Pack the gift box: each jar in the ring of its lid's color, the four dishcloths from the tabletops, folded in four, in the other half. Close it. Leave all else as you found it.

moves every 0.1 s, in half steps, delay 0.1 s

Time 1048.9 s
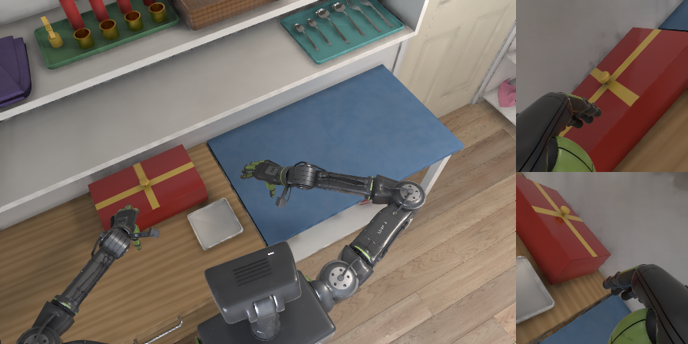C557 R488805435474595516419469550096t515488623i521606624m504606625r487607622l472604602e594765395 L390803393498599512520513403096t515512623i521394624m504394625r487393622l472396602e365750293

R514488485497504495500 L502492431
R511488486 L501494441
R509490488499502498500 L501494451
R509492490 L501496459498498500500
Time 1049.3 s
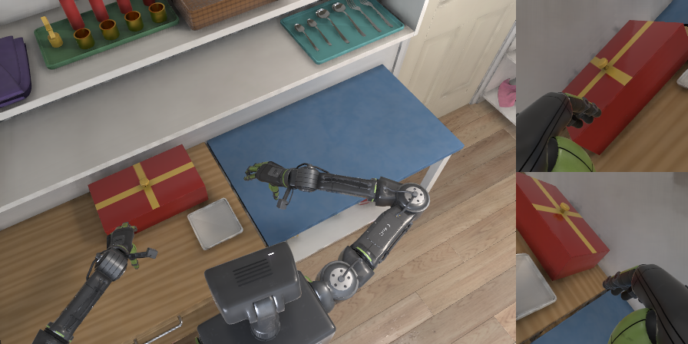C557 R491803432477596515420472553096t515488623i521606624m504606625r487607622l472604602e596764393 L391802378498599511521511403096t515512623i521394624m504394625r487393622l472396602e364753280

R506494491499502498500 L501496469
L501496478
R503496497 L501496486
hold
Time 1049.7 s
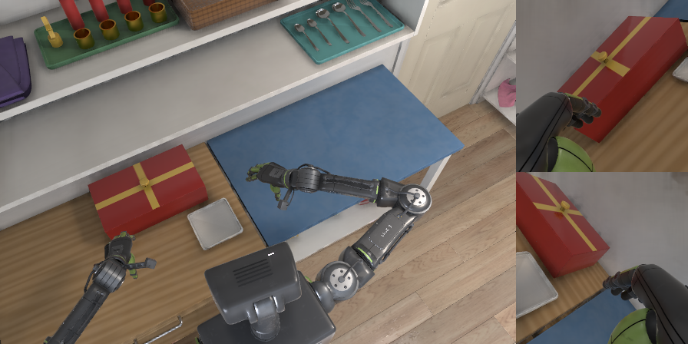C557 R492802430479597515420474554096t515488623i521606624m504606625r487607622l472604602e596764392 L391801371498599511522511403096t515512623i521394624m504394625r487393622l472396602e365756273

L500498498
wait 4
L502500500
hold
hold
